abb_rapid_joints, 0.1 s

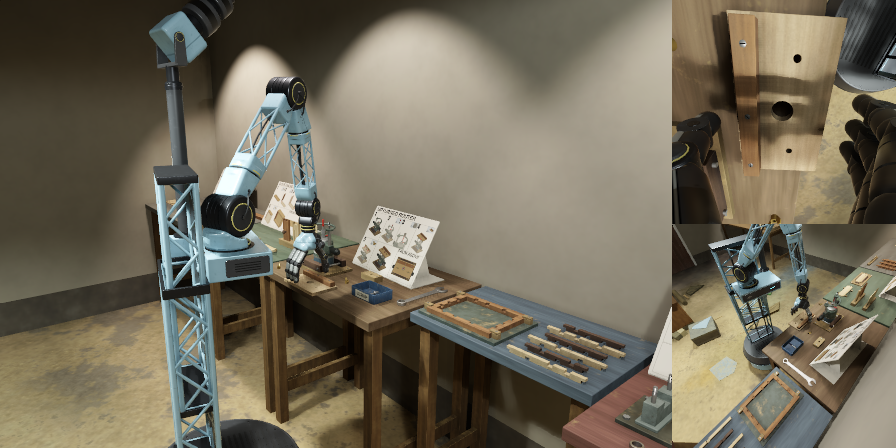R joints -33 34 3 135 -9 11 -150, 422 264 899, 0 0 -100, -97 -25 0, 142, tips 0 -84 176, 30 82 178, 0 81 178, -30 81 178. Torso joints 590. Base. Camera -189 -1561 1564, 36 90 -23, 93 -38 -1
MoveAbsJ [-32.9,34.1,3.3,134.6,-8.5,11.5,-150.3], vmax, fine, tool0;
g_MoveTo 141.8;
Set_thumb [0.0,-83.9,176.1];
Set_index [30.3,81.9,178.3];
Set_middle [0.0,81.2,178.3];
Set_ring [-30.3,81.2,178.1];
Set_torso [590.3];
Set_base [0.0,0.0,0.0];

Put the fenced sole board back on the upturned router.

MoveAbsJ [-33.4,37.2,2.6,134.1,-9.2,8.8,-149.8], vmax, fine, tool0;
g_MoveTo 133.0;
Set_thumb [0.0,-78.9,176.1];
Set_index [30.3,77.7,178.2];
Set_middle [0.0,77.1,178.2];
Set_ring [-30.3,76.2,178.1];
Set_base [-0.1,0.0,0.0];
